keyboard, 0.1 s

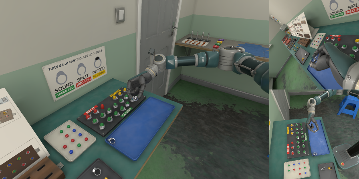R 7 373 519, -6 34 -94, -96 24 15, 10, tips 15 30 125, 15 65 126, 6 44 72, -10 40 64, -22 40 58. Base. Camera 550, 1 55 84, 100 -1 0

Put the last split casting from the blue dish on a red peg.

> a13 r20 k6 x10
